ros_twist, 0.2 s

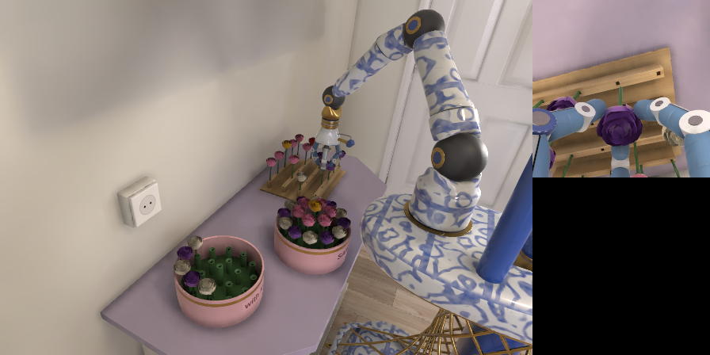R 453 -229 139, 0 0 -100, 68 74 1, 30, tips 0 -24 146, 19 11 146, -20 11 146. Base. Camera 96 815 725, 43 -74 -52, -86 -51 3

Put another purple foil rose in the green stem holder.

twist: {linear: {x: 0.057, y: 0.178, z: 0.071}, angular: {x: 0.00, y: 0.00, z: 0.00}}
gripper: {position: 0.015}
thumb: {thumb_x: 0.000, thumb_y: 0.000, thumb_z: 0.000}
index: {index_x: 0.008, index_y: 0.000, index_z: 0.000}
middle: {middle_x: 0.000, middle_y: 0.000, middle_z: 0.000}
cmd_vel: {linear: {x: 0.000, y: 0.000}, angular: {z: 0.00}}
